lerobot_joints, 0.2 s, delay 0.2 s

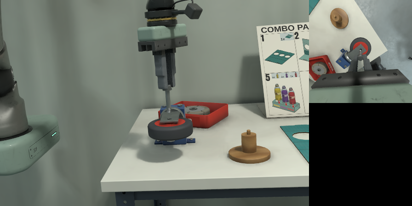R joints 64 40 69 95 -39 73 -133, 532 -160 175, 0 0 -100, -56 -83 0, 16. Torso joints 483. Camera 599 -936 304, -12 97 -22, 99 11 -8
{"j1.pos": 64.3, "j2.pos": 39.9, "j3.pos": 69.1, "j4.pos": 94.9, "j5.pos": -38.8, "j6.pos": 72.9, "j7.pos": -133.2, "grip.pos": 14, "t1.pos": 482.8}

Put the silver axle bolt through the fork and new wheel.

{"j1.pos": 64.1, "j2.pos": 40.3, "j3.pos": 68.5, "j4.pos": 95.6, "j5.pos": -39.3, "j6.pos": 71.9, "j7.pos": -132.9, "grip.pos": 0, "t1.pos": 482.8}
